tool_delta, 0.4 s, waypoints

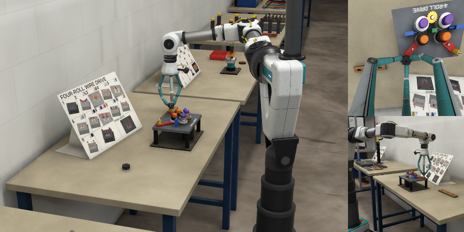R -21 788 2281, 0 100 0, -81 0 -59, 24, tips 0 -18 199, 18 8 199, -13 10 199. Base. Camera 927, 0 35 94, 100 1 0

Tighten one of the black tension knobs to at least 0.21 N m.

R500500500500500498485t500516495i476495492m512477491 B500500500
